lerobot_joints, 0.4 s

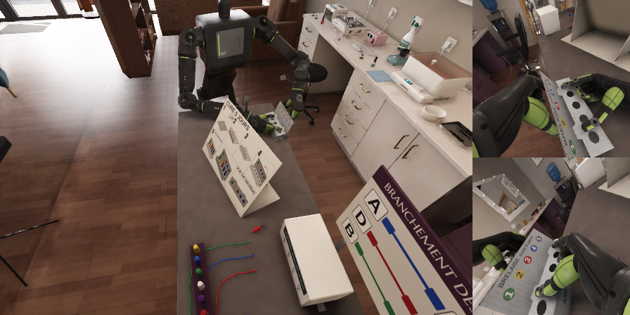R joints 31 21 -57 89 -8 -15 129, 544 71 48, 20 96 -21, 98 -21 -1, 67, tips 15 -12 122, 16 98 126, 6 43 74, -9 40 66, -22 39 60. L joints 49 38 -47 96 56 -64 38, 555 121 73, -8 -36 -93, -98 20 0, 66, tips 15 12 123, 15 -95 126, 6 -44 74, -10 -40 66, -21 -39 60. Torso joints 441. Base. Camera 1287 -508 842, -59 27 -76, 42 91 0
{"right_j1.pos": 31.4, "right_j2.pos": 21.1, "right_j3.pos": -57.1, "right_j4.pos": 89.3, "right_j5.pos": -8.0, "right_j6.pos": -15.0, "right_j7.pos": 129.1, "right_grip.pos": 70, "right_thumb_x.pos": 14.6, "right_thumb_y.pos": -11.8, "right_thumb_z.pos": 122.0, "right_index_x.pos": 15.7, "right_index_y.pos": 97.8, "right_index_z.pos": 125.7, "right_middle_x.pos": 6.0, "right_middle_y.pos": 43.0, "right_middle_z.pos": 74.5, "right_ring_x.pos": -9.5, "right_ring_y.pos": 40.0, "right_ring_z.pos": 65.9, "right_little_x.pos": -21.6, "right_little_y.pos": 39.4, "right_little_z.pos": 59.6, "left_j1.pos": 49.3, "left_j2.pos": 37.9, "left_j3.pos": -47.3, "left_j4.pos": 96.2, "left_j5.pos": 56.1, "left_j6.pos": -64.2, "left_j7.pos": 38.2, "left_grip.pos": 69, "left_thumb_x.pos": 15.1, "left_thumb_y.pos": 11.8, "left_thumb_z.pos": 123.1, "left_index_x.pos": 15.5, "left_index_y.pos": -95.0, "left_index_z.pos": 126.0, "left_middle_x.pos": 6.1, "left_middle_y.pos": -43.6, "left_middle_z.pos": 74.1, "left_ring_x.pos": -9.6, "left_ring_y.pos": -40.2, "left_ring_z.pos": 65.7, "left_little_x.pos": -21.2, "left_little_y.pos": -39.1, "left_little_z.pos": 59.8, "t1.pos": 440.7, "forward.pos": 0.0, "left.pos": 0.0, "turn_left.pos": 0.0}

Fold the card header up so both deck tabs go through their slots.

{"right_j1.pos": 31.4, "right_j2.pos": 21.0, "right_j3.pos": -57.2, "right_j4.pos": 89.1, "right_j5.pos": -8.0, "right_j6.pos": -14.9, "right_j7.pos": 129.1, "right_grip.pos": 62, "right_thumb_x.pos": 12.8, "right_thumb_y.pos": -4.8, "right_thumb_z.pos": 123.6, "right_index_x.pos": 14.2, "right_index_y.pos": 95.6, "right_index_z.pos": 126.1, "right_middle_x.pos": 6.0, "right_middle_y.pos": 44.1, "right_middle_z.pos": 74.5, "right_ring_x.pos": -9.5, "right_ring_y.pos": 40.0, "right_ring_z.pos": 66.0, "right_little_x.pos": -21.6, "right_little_y.pos": 39.4, "right_little_z.pos": 59.5, "left_j1.pos": 49.4, "left_j2.pos": 37.9, "left_j3.pos": -47.4, "left_j4.pos": 96.2, "left_j5.pos": 56.1, "left_j6.pos": -64.3, "left_j7.pos": 38.1, "left_grip.pos": 69, "left_thumb_x.pos": 15.1, "left_thumb_y.pos": 11.9, "left_thumb_z.pos": 123.2, "left_index_x.pos": 16.5, "left_index_y.pos": -95.6, "left_index_z.pos": 126.1, "left_middle_x.pos": 6.1, "left_middle_y.pos": -43.5, "left_middle_z.pos": 74.1, "left_ring_x.pos": -9.7, "left_ring_y.pos": -40.2, "left_ring_z.pos": 65.7, "left_little_x.pos": -21.0, "left_little_y.pos": -39.1, "left_little_z.pos": 59.8, "t1.pos": 440.7, "forward.pos": 0.1, "left.pos": -0.1, "turn_left.pos": 0.0}
